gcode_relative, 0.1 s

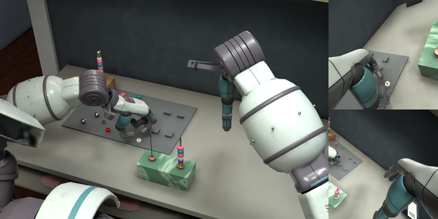R 590 -403 306, 0 0 -100, 100 0 0, 119, tips 21 -14 152, 30 130 154, 6 130 155. L 730 -89 28, 1 -1 -100, -71 70 -2, 8, tips 24 -38 133, 26 -78 135, 8 -54 93. Base. Camera -406 -519 1071, 76 22 -61, 26 -96 -3

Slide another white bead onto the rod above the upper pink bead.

T2 G91 G1 X-1.3 Y-0.9 Z-2.8 A0.0 B0.0 C0.0 S7.8
